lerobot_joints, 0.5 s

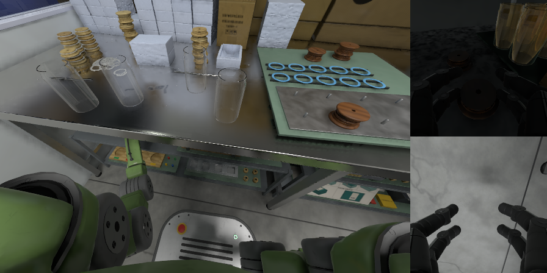R joints 84 -26 38 88 43 -124 -45, 110 -498 239, 0 0 -100, 100 8 0, 57, tips 18 -37 147, 18 37 147, -18 37 147, -18 -37 147. L joints 28 7 37 59 79 -73 47, 707 321 464, 85 -39 -34, -42 -91 0, 46, tips 18 31 147, 18 -31 146, -18 -34 147, -18 34 147. Torso joints 198. Base. Camera 106 10 1037, 61 8 -79, 13 -99 0
{"right_j1.pos": 84.2, "right_j2.pos": -26.4, "right_j3.pos": 38.3, "right_j4.pos": 87.6, "right_j5.pos": 43.0, "right_j6.pos": -123.8, "right_j7.pos": -45.4, "right_grip.pos": 45, "right_thumb_x.pos": 18.4, "right_thumb_y.pos": -36.6, "right_thumb_z.pos": 146.7, "right_index_x.pos": 18.4, "right_index_y.pos": 36.7, "right_index_z.pos": 146.9, "right_middle_x.pos": -18.4, "right_middle_y.pos": 36.7, "right_middle_z.pos": 146.9, "right_ring_x.pos": -18.4, "right_ring_y.pos": -36.6, "right_ring_z.pos": 146.9, "left_j1.pos": 28.4, "left_j2.pos": 6.9, "left_j3.pos": 36.9, "left_j4.pos": 58.8, "left_j5.pos": 78.8, "left_j6.pos": -72.7, "left_j7.pos": 47.5, "left_grip.pos": 36, "left_thumb_x.pos": 18.4, "left_thumb_y.pos": 31.0, "left_thumb_z.pos": 146.7, "left_index_x.pos": 18.4, "left_index_y.pos": -30.8, "left_index_z.pos": 146.2, "left_middle_x.pos": -18.4, "left_middle_y.pos": -34.0, "left_middle_z.pos": 146.8, "left_ring_x.pos": -18.4, "left_ring_y.pos": 34.3, "left_ring_z.pos": 147.2, "t1.pos": 197.5, "forward.pos": 0.0, "left.pos": 0.0, "turn_left.pos": 0.0}

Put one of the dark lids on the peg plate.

{"right_j1.pos": 84.1, "right_j2.pos": -26.4, "right_j3.pos": 38.3, "right_j4.pos": 87.5, "right_j5.pos": 43.0, "right_j6.pos": -123.8, "right_j7.pos": -45.3, "right_grip.pos": 46, "right_thumb_x.pos": 18.4, "right_thumb_y.pos": -35.8, "right_thumb_z.pos": 146.4, "right_index_x.pos": 18.4, "right_index_y.pos": 36.8, "right_index_z.pos": 146.9, "right_middle_x.pos": -18.4, "right_middle_y.pos": 36.8, "right_middle_z.pos": 146.9, "right_ring_x.pos": -18.4, "right_ring_y.pos": -36.8, "right_ring_z.pos": 146.9, "left_j1.pos": 30.1, "left_j2.pos": 1.1, "left_j3.pos": 39.8, "left_j4.pos": 63.6, "left_j5.pos": 80.3, "left_j6.pos": -75.8, "left_j7.pos": 49.2, "left_grip.pos": 37, "left_thumb_x.pos": 18.4, "left_thumb_y.pos": 30.8, "left_thumb_z.pos": 145.9, "left_index_x.pos": 18.4, "left_index_y.pos": -31.1, "left_index_z.pos": 146.3, "left_middle_x.pos": -18.4, "left_middle_y.pos": -18.0, "left_middle_z.pos": 143.8, "left_ring_x.pos": -18.4, "left_ring_y.pos": 18.1, "left_ring_z.pos": 144.0, "t1.pos": 197.6, "forward.pos": 0.0, "left.pos": 0.0, "turn_left.pos": 0.0}
